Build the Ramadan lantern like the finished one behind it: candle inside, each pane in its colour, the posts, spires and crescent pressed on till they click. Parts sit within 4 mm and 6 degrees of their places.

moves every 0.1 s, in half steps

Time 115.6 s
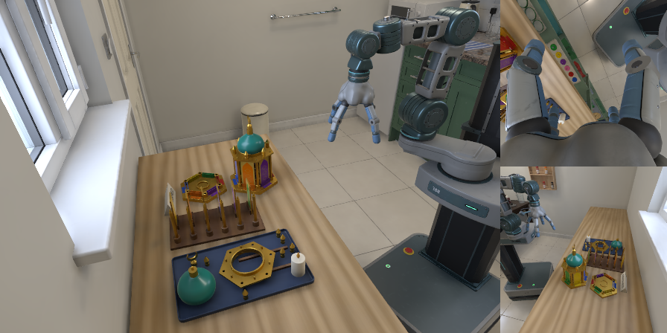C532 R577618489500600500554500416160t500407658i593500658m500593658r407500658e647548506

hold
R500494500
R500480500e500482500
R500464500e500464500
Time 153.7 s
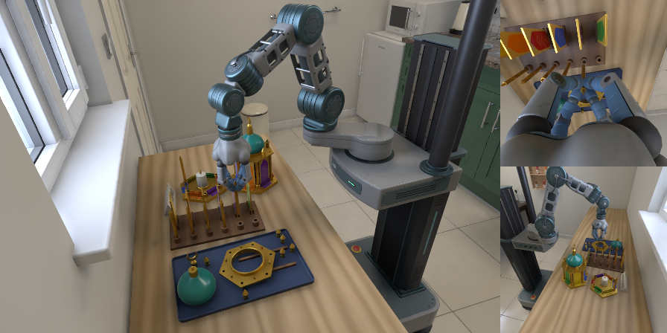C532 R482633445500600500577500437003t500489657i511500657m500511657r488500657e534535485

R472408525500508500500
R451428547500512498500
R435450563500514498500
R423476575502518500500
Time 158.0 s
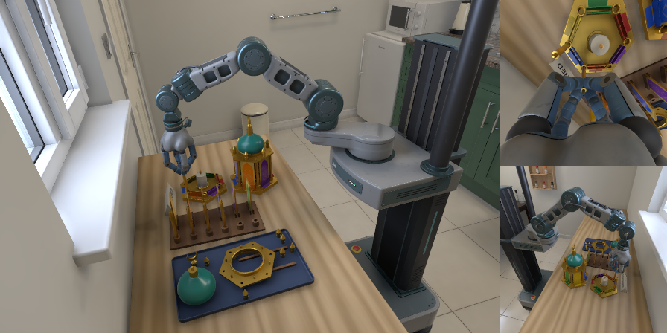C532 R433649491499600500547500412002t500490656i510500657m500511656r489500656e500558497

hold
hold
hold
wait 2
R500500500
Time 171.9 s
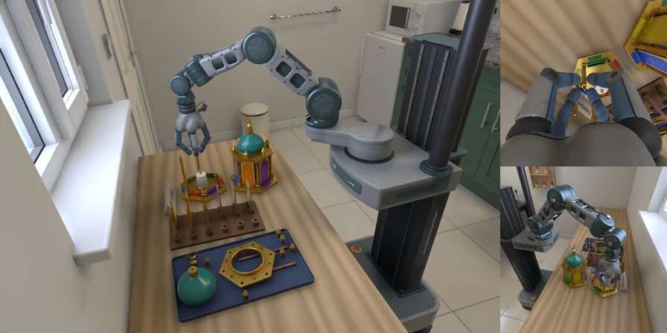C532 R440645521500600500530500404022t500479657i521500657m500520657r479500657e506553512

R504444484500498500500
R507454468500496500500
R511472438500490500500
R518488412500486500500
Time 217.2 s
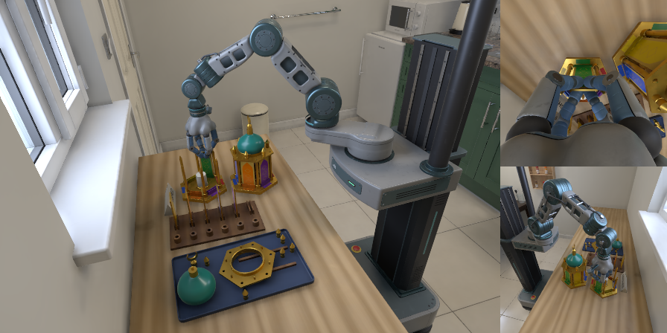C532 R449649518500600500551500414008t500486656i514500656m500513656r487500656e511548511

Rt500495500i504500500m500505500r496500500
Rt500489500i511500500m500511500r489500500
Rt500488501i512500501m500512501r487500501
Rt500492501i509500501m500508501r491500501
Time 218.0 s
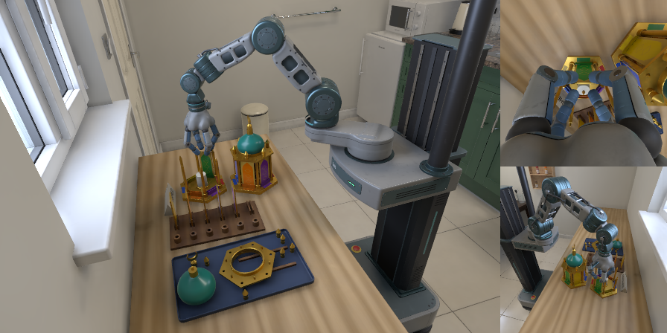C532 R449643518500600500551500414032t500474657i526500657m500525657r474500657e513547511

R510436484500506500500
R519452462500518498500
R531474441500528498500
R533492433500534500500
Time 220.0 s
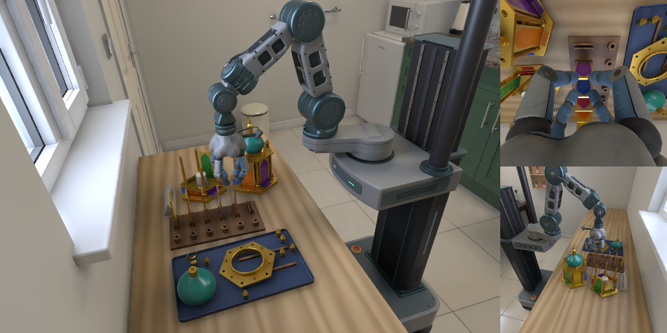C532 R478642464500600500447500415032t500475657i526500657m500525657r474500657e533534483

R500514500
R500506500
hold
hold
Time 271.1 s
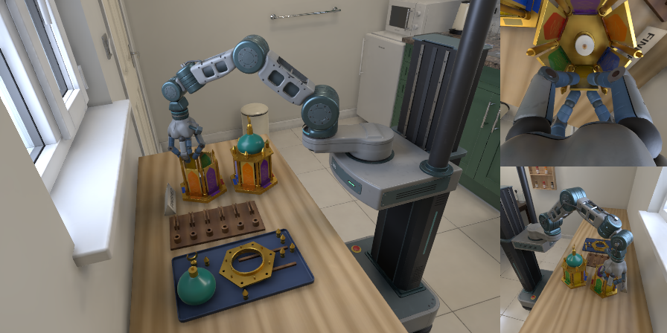C532 R434649515500600500400500497029t500475657i524500657m500523656r477500657e499557500

R500498500t500495501i506500501m500506501r494500501
R500478500t500486501i514500501m500515501r485500501
R500452498t500475500i526500500m500526500r475500500
R506444486500496500500t500466500i535500500m500535500r465500500
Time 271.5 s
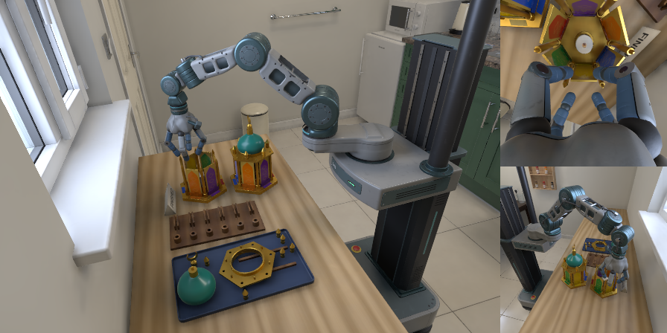C532 R434643514500600500400500497065t500457658i541500658m500541658r459500658e501555500

R517452470500490500500t500469500i532500500m500532500r468500500
R529464443500482500500
R538474419500476500500
R544480405500470498500
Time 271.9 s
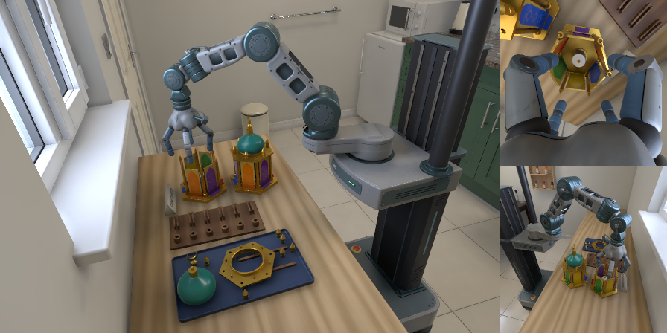C532 R441636501499600500402499483116t500432658i567500658m500567658r433500658e508547493

R546482405500466498500
R546486411500464498500m500501500
R544490413500462500500
R540498417500462498500i501500500
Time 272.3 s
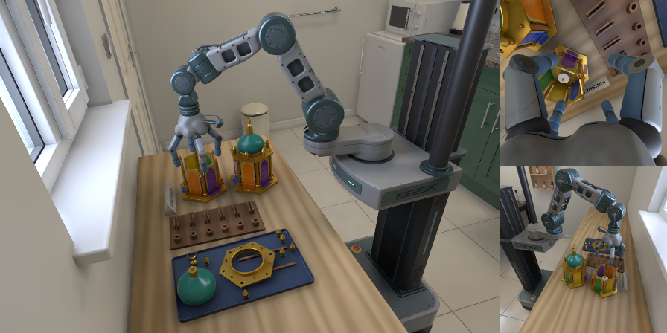C532 R451633482499600501410499456117t500431658i568500658m500568658r432500658e517540483

R538504421498462498500
R537510425498464498500
R537514427500464500500
R535518427500462500500
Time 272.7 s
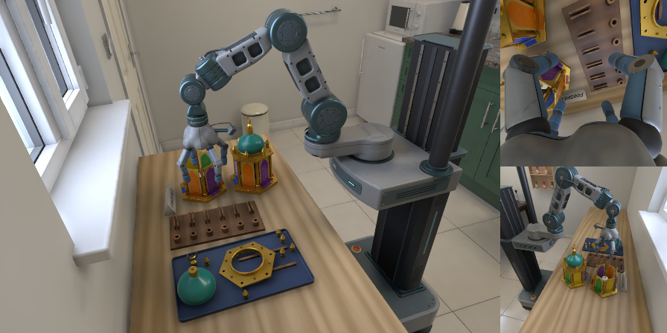C532 R459636466500600500425500434117t500431658i568500658m500568658r432500658e522538476

R535524429500462500500
R533526431500464498500
R533526431500464498500
R535526429500462500500
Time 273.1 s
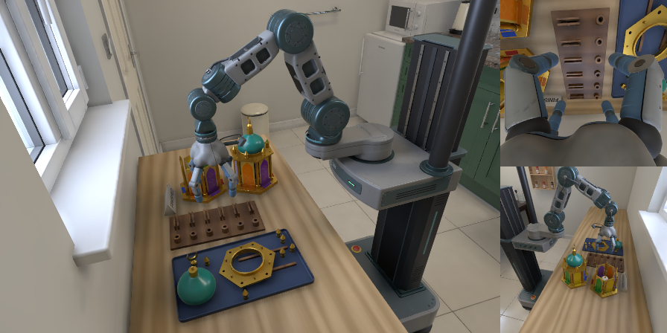C532 R465640453500600500443501418117t500431658i568500658m500568658r432500658e524537470

R537526427498462500500
R537528425498464500500
R537530425500464500500
R538530419500462500500
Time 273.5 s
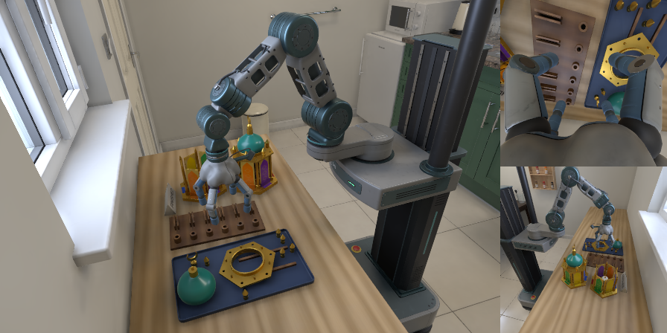C532 R475647435500600500472500404117t500431658i568500658m500568658r432500658e526538462

R542530415500462500500
R544534411500466500500
R544536409500468500500
R540542417498472500500
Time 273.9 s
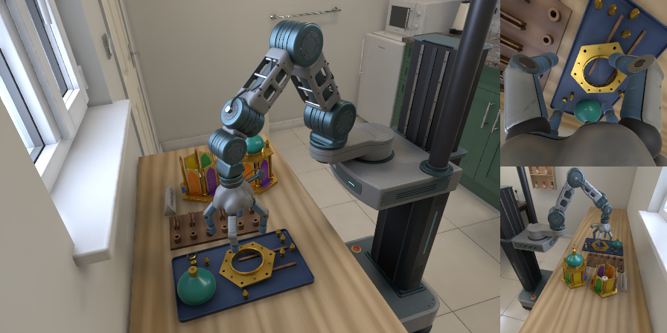C532 R484655416500600501497501400117t500431658i568500658m500568658r432500658e526541450

R535548431498480500500
R523544456500490500500
R510536480500496500500
R502524496
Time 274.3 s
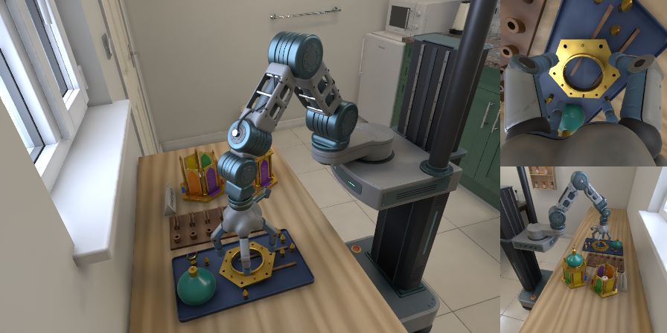C532 R488664408500600501504501400117t500431658i568500658m500568658r432500658e525545441

R500514502
hold
hold
R498500500
hold
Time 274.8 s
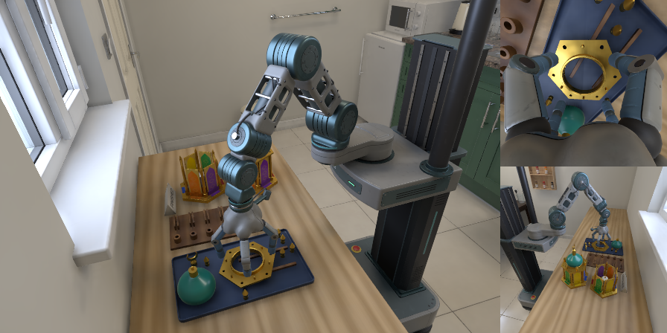C532 R488665408500600500504500400117t500431658i568500658m500568658r432500658e524546440

hold
hold
R498516502494498492500
R496532504490498484500
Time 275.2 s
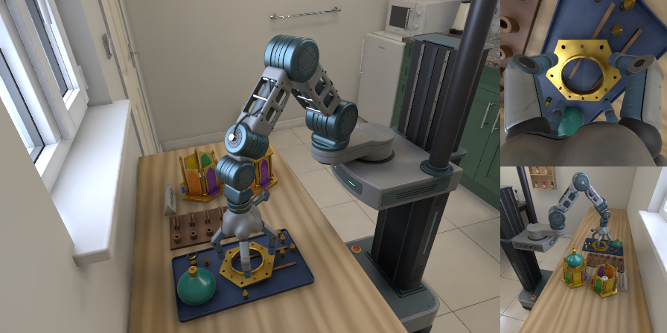C532 R488667408504600498505498400118t500431658i568500658m500568658r432500658e522547440

R494536504
R498530502498500496500
R502518498
hold
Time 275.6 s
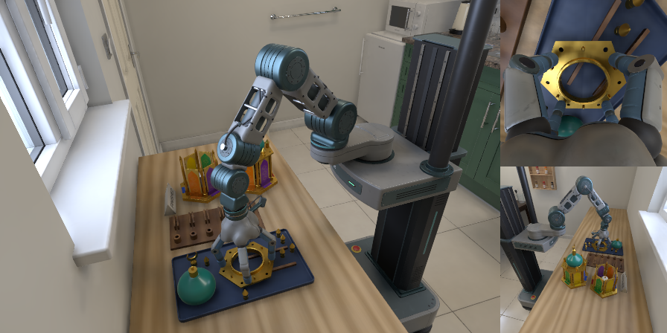C532 R488673408508600496505496400118t500431658i568500658m500568658r432500658e517551440

hold
Rt500504500i496500500m500496500r504500500
hold
Rt500504500m500496500
Rt500504500i496500500m500496500r504500500
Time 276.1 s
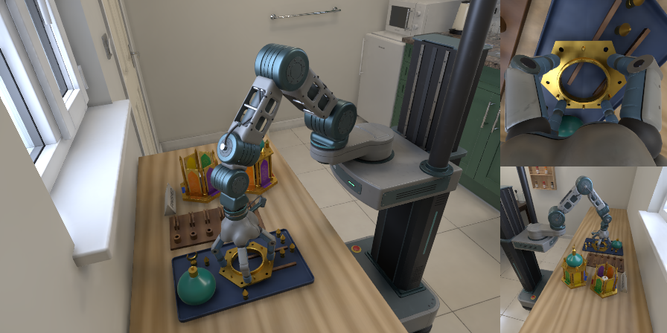C532 R488672408508600496505496400111t500435658i565500658m500565658r435500658e517551440

Rt500504500i496500500m500496500r504500500
Rt500504500i496500500m500496500
Rt500504500i496500500m500495500r504500500
Rt500504500i496500500r504500500
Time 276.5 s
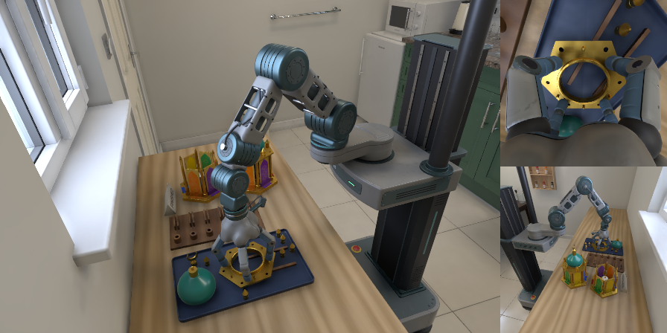C532 R488672408508600496505496400102t500440658i561500658m500561658r439500658e517551440

Rt500505500i496500500m500495500r504500500
Rt500505500i495500500m500495500r504500500
Rt500500499i495500500m500495500r505500500
Rt500499500i500500499m500500499
Rt500501500i499500500m500499500r501500500
Rt500510499i487500498m500487498r513500498
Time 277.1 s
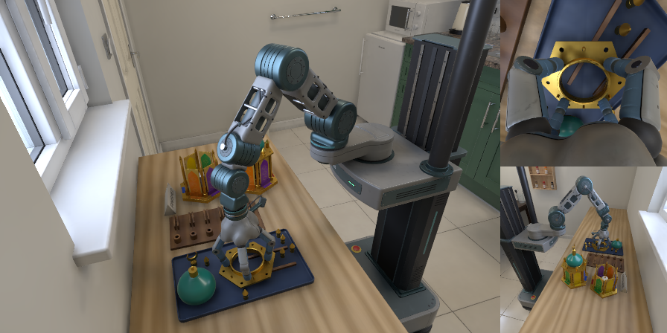C532 R488672408508600496505496400096t500442658i558500658m500557657r444500658e517551440

Rt500518497i474500495m500474495r525500494
Rt500523495i466500492m500466492r534500491
hold
Ri467500492m500467492
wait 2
R498486504
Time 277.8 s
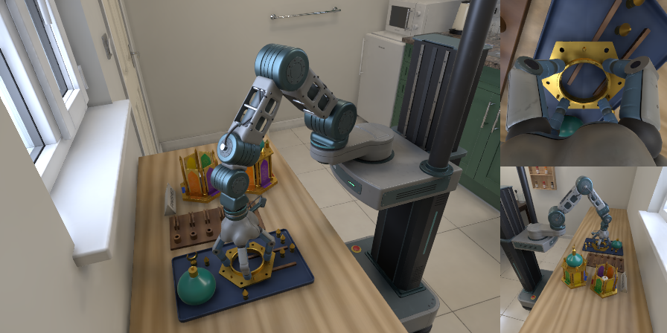C532 R488672408508600496505496400091t500445657i556500657m500555657r446500657e517551440

R496474512
R487462530500502500500
R479454552500506500500
R469448571500510500500
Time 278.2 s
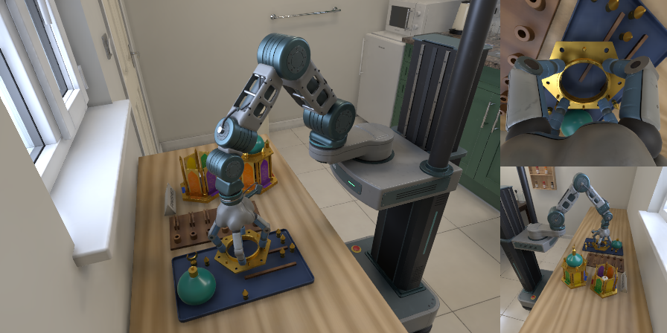C532 R484664416507600496502496400091t500445657i556500657m500555657r446500657e519547446

R464444583500512502500
R462444589502514502500
R462444589502516502500
R462444589502518500500
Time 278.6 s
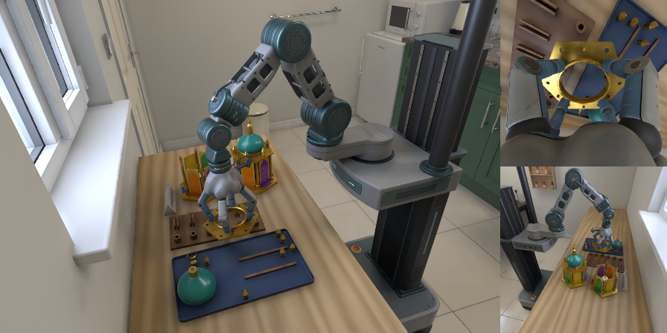C532 R476652435505600496491496400091t500445657i556500657m500555657r446500657e521541461

R462444589502518500500
R462444589502520502500
R462444589504520502500
R460446589504520502500
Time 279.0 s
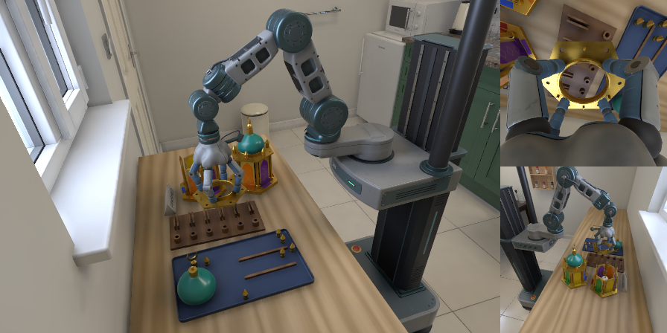C532 R467640454503600497477498403091t500445657i556500657m500555657r446500657e524537472

R460450589502520502500
R460456593502520502500
R458462595504520502500
R458474597504518502500
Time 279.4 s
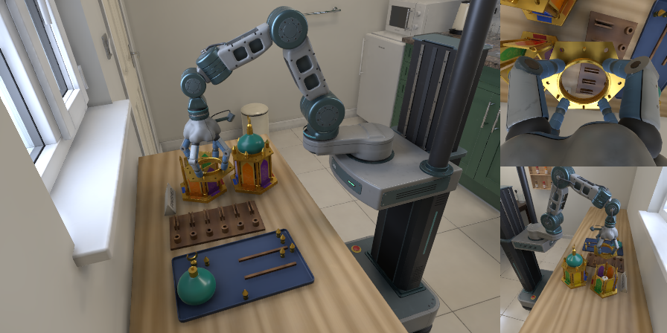C532 R458631474502600498463499407091t500445657i556500657m500555657r446500657e524537481

R456482599502516502500
R456492603502516502500
R456500601502514502500
R460510591502510502500
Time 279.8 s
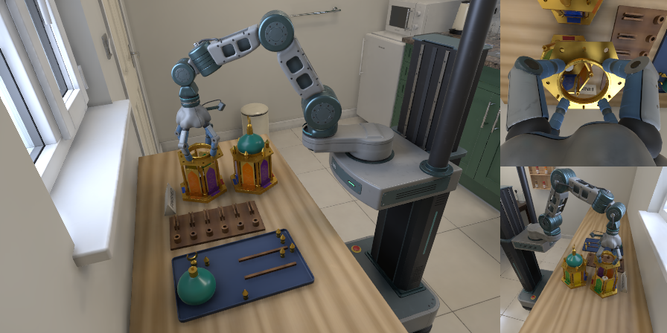C532 R449630495501600499453499412091t500445657i556500657m500555657r446500657e517540490

R467520577502508502500
R479528550
R490530520
R498520504
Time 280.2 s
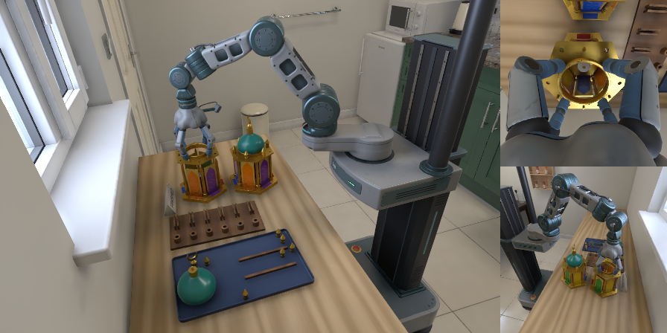C532 R445636504500600500451500413091t500445657i556500657m500555657r446500657e511544496

R500510500i467501492r532501492
R502504500i467501492r532501492
Ri467501492r532501492
Ri467501492r532501492
R500498498i467501492r532501492
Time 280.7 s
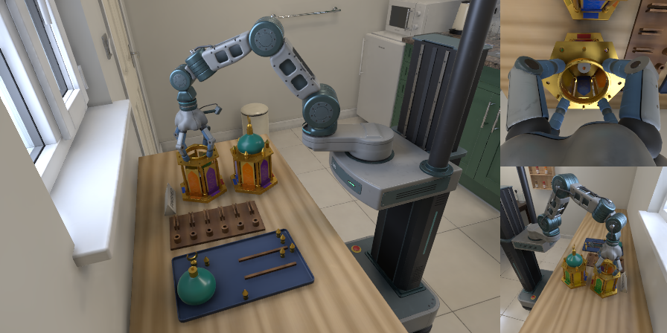C532 R445637504500600500451500413091t500445657i556500657m500555657r446500657e511545496

Ri467501492r532501492
Ri467502492r532502492
Ri467502492r532502492
Ri467502492r532502492
R500500500i467502492r532502492
R500504500i467502492r532502492
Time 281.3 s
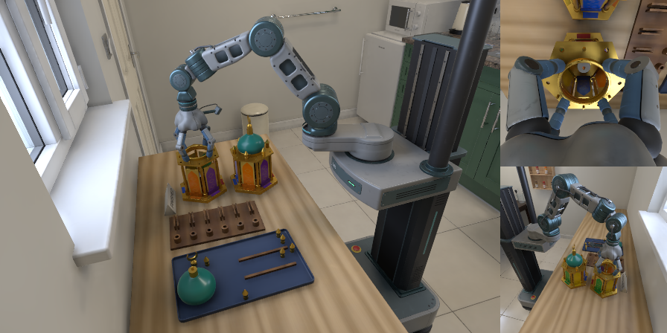C532 R445637504500600500451500413091t500445657i556500657m500555657r446500657e511545496

R500508500500498500500i467502492r532502492
R502510500i467502492r532502492
R502510500i467502492r532502492
R500510500i467502492m499467491r532502492
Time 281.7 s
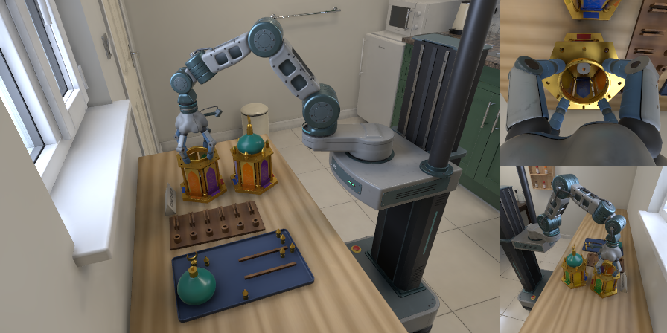C532 R445640504500600500452500412091t500445657i556500657m500555657r446500657e511545496

R500510500i467502492m499467491r532502492
R500510500i467502492m499467491r532502492
R500508500t500521496i467502492m499467492r532502492
R500506500i467502492m499467492r532502492
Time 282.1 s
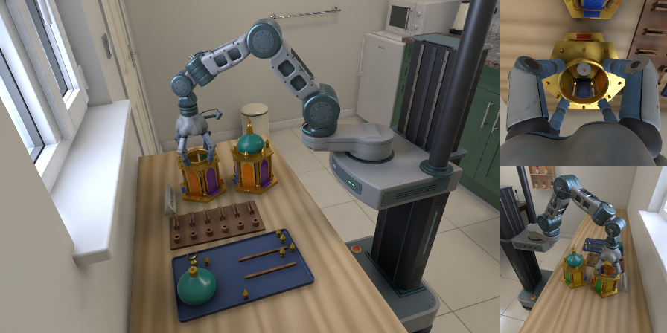C532 R445642504500600500452500412091t500445657i556500657m500555657r446500657e510546496

R500504500i467502492m499467492r532502492
R502506500i467502492m499467491r532502492
R500498500i467502492m499467491r532502492
Ri467502492m499467491r532502492
R500500500i467502492m499467492r532502492
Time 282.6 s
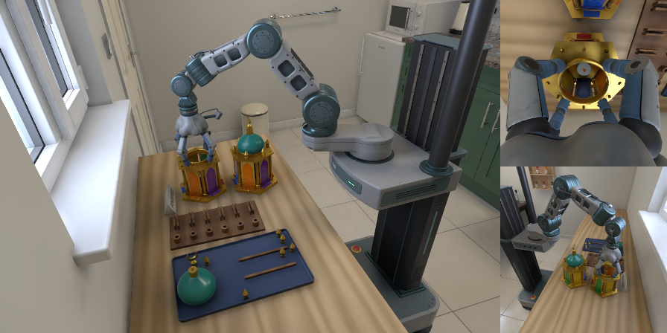C532 R445642504500600500452500413091t500445657i556500657m500555657r446500657e510546496

Ri467502492m499467492r532502492
Ri467502492m499467492r532502492
Ri467502492m499467491r532502492
Rt500512499i481501497m500481497r518501497
Rt500501500i498500500m500498500r502500500
Rt500498500i502500500m500502500r498500500
Rt500496500i504500500m500504500r496500500
Rt500491500i509500500m500509500r491500500
Rt500486500i514500500m500514500r486500500
Rt500490500i509500500m500510500r489500500
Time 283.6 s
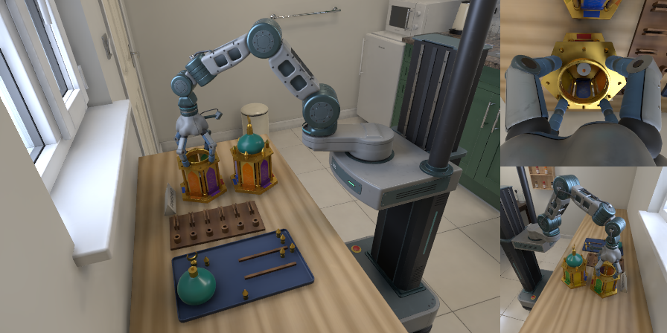C532 R445642504500600500452500412109t500436657i564500658m500564657r437500658e510546496

Rt500496500m500505500r494500500
hold
hold
R500488500t500511500i489500500m500489500r510500500
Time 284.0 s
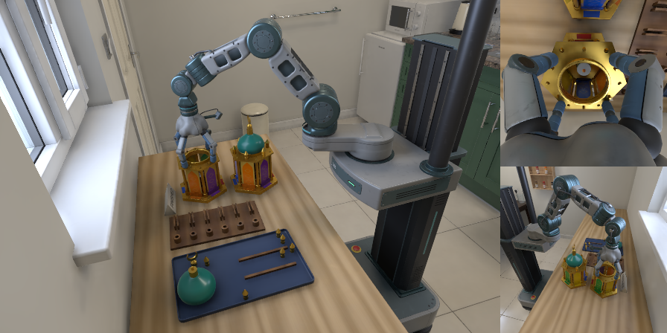C532 R445642504500600500452500412118t500431657i569500657m500569657r431500658e510546496

R500462500t500513500i488500500m500488500r512500500
R502440496t500512500i488500500m500488500
R508434490t500512500i488500500m500488500r512500500
R518450474500498500500t500512500i488500500m500488500r512500500
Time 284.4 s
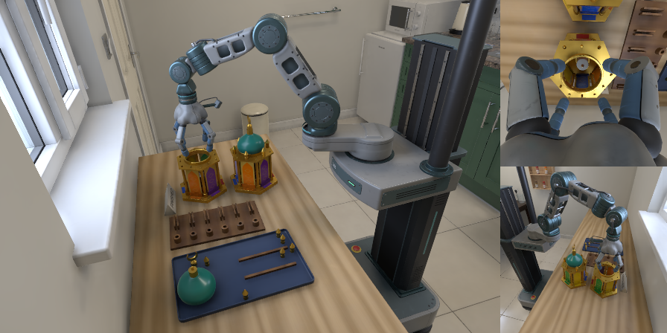C532 R446630503499600500452500412088t500447657i554500658m500554658r445500658e514543495

R535480451500496500500t500512500i488500500m500488500r512500500
R551506431500496498500t500512500i488500500m500488500r512500500
R562520419500494498500t500512500i488500500m500488500r513500500
R564528415500492498500t500512500i488500500m500488500r513500500
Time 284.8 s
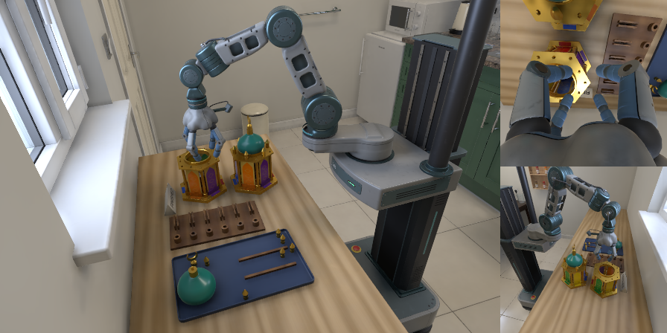C532 R457631488500600500455500411059t500462657i541500658m500540658r459500658e522538489

R566530413500492500500t500512500i488500500m500488500r513500500
R564530413500492500500t500512500i488500500m500488500r513500500
R564530413500492500500t500510500i487500500m500487500r513500500
R564530413500490498500t500505500i494500500m500494500r506500500
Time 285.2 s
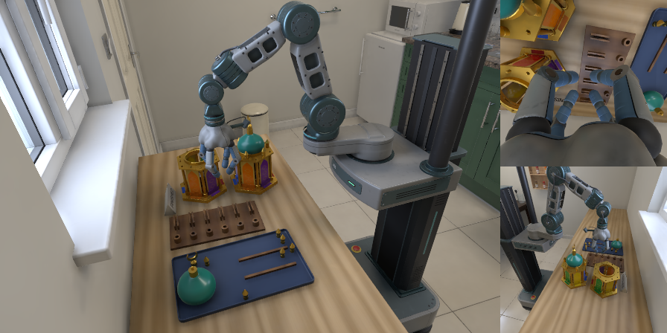C532 R471638469499600500461500408032t500476658i527500658m500526658r474500658e531534481

R566530413500490498500t500503500i494500500m500494500r506500500
R566528415498490500500t500503499i496500498m500496498r505500498
R564530415498490500500t500509496i487500494m500487494r513500494
R564530415500490498500t500501500i498500500m500498500r501500500
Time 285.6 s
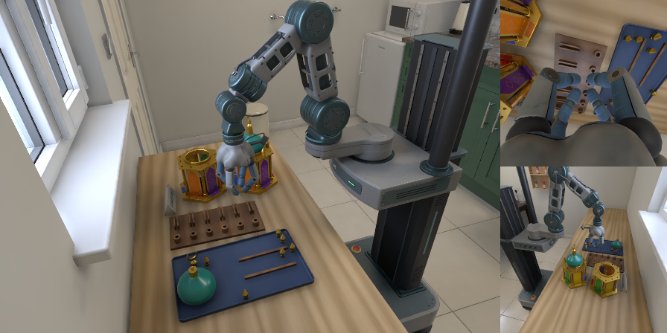C532 R485645451500600500468500405018t500482655i519500655m500518655r482500655e537533473

R564530413500490498500t500498501
R564528413500492500500m500505503
R566528415498492500500
R566530415498492500500
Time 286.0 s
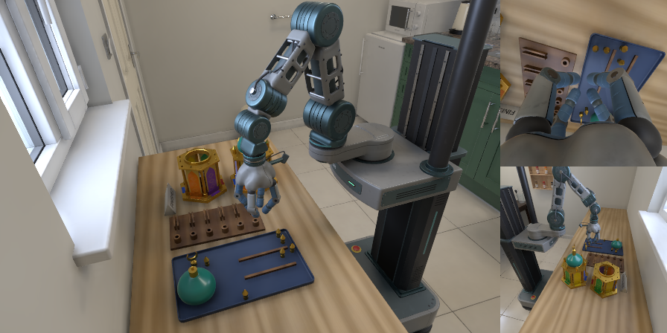C532 R499651433500600500474500403024t500478657i521500657m500522657r479500658e540533463

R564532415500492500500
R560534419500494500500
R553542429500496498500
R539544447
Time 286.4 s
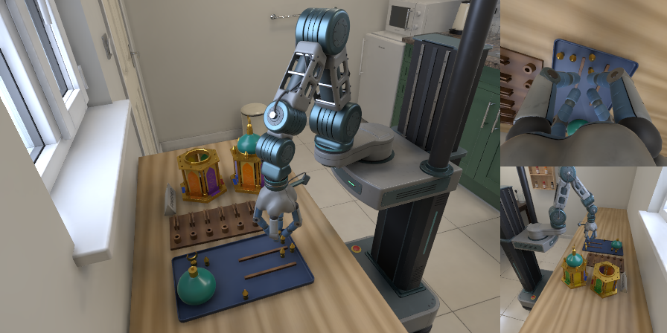C532 R512659417500600501478501403025t500478657i521500657m500522657r478500658e541535449

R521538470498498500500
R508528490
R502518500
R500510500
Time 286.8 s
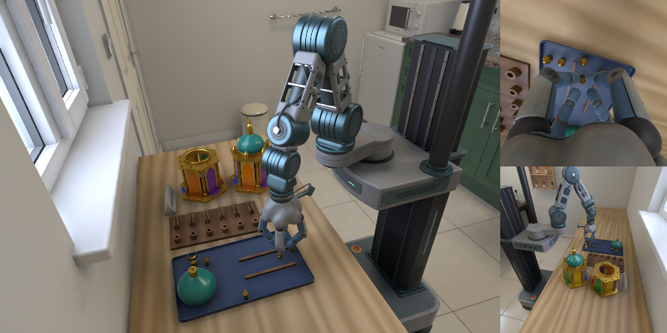C532 R514665414500600500478500402025t500478657i521500657m500522657r478500658e538538442

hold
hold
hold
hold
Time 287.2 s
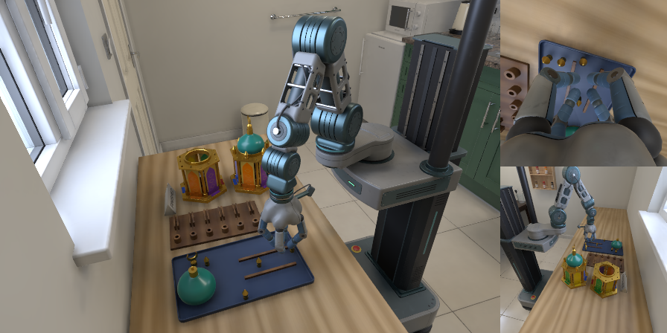C532 R514665414500600500478500402025t500478657i521500657m500522657r478500658e538538442

hold
hold
R480492492500506500500
R458484483500514500500
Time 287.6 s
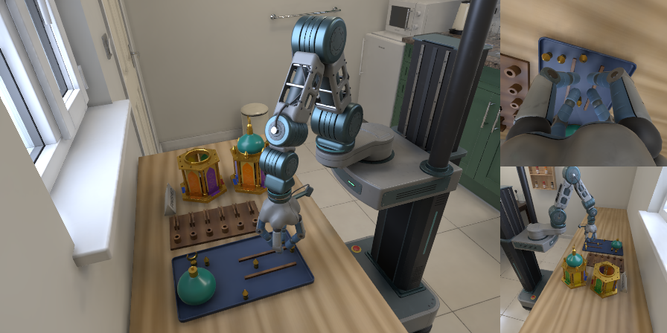C532 R511664413500600500475500403025t500478657i521500657m500522657r478500658e538538442

R438478477500524500500
R433478473500530500500
R437490473500524500500
R446506477500514500500
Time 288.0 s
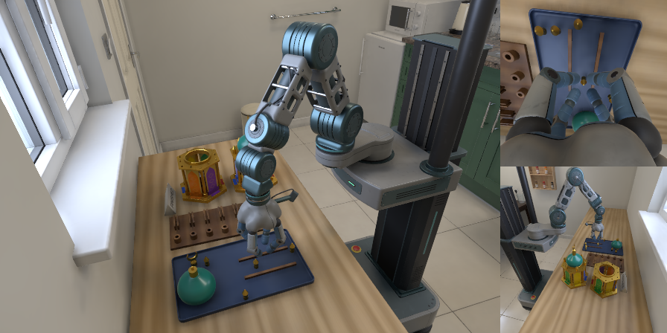C532 R498661407500600500459500409025t500478657i521500657m500522657r478500658e533540440

R466516485
R488520494
R498516500
R500510500
